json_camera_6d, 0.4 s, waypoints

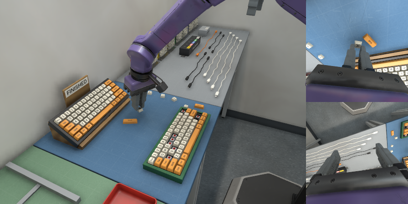R 377 -344 820, 0 83 56, -54 47 -70, 94. L -52 8 776, -12 74 67, -79 33 -51, 14. Camera 1320, 0 -83 -56
{"right": {"position": [0.377, -0.344, 0.820], "rotation": [0.839, 0.305, -0.451, -0.545, 0.468, -0.696], "gripper": 0.094}, "left": {"position": [-0.052, 0.008, 0.776], "rotation": [0.596, 0.589, -0.546, -0.795, 0.335, -0.506], "gripper": 0.014}}

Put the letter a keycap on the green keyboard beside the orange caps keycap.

{"right": {"position": [0.377, -0.343, 0.819], "rotation": [0.838, 0.307, -0.451, -0.546, 0.468, -0.695], "gripper": 0.094}, "left": {"position": [0.020, 0.081, 0.651], "rotation": [-0.127, 0.690, -0.712, -0.992, -0.077, 0.102], "gripper": 0.011}}
